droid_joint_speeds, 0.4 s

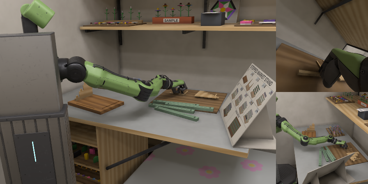R joints 9 64 63 -45 73, 459 -784 19, 21 -49 -85, 34 -78 53, 0, tips 21 44 80, 17 48 125, 6 43 74, -10 40 66. Torso joints 536. Base. Camera -1161 -301 559, 95 -11 -30, -13 -99 -3

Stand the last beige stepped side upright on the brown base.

[-0.16, 0.05, 0.13, -0.07, 0.16, 1.00, 0.000, 0.000, 0.000, 0.000, 0.000, 0.000, 0.000, 0.000, 0.000, 0.000, 0.000, 0.000, 0.000, 0.000, 0.000, 0.000]
